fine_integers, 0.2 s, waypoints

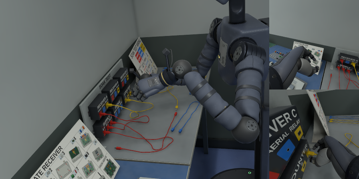R 603 -412 70, 63 -24 -74, -38 -93 -2, 14, tips 15 27 124, 15 68 125, 6 43 74, -10 41 66, -21 39 59. L 534 275 384, 41 -52 -75, -89 -40 -21, 11, tips 15 -29 124, 15 -65 126, 6 -44 74, -10 -40 66, -21 -39 60. Base. Camera 474 1423 953, 6 -90 -43, -99 1 -15
60323,-41171,7042,27733,-5585,10735,1353,1487,2680,12374,1511,6768,12518,628,4298,7393,-1023,4063,6604,-2128,3949,5928,53423,27535,38372,22535,-15913,10052,1077,1464,-2863,12422,1497,-6521,12587,620,-4359,7408,-1020,-4035,6578,-2106,-3872,5966,0,0,0

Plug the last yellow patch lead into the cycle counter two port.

58102,-41182,10132,27726,-5583,10752,1406,1475,2731,12373,1499,6787,12514,611,4355,7354,-1027,3989,6622,-2091,3955,5932,53393,27530,38384,22534,-15914,10059,1023,1451,-2817,12439,1481,-6497,12584,617,-4334,7429,-1028,-4042,6562,-2073,-3862,5972,23,0,4
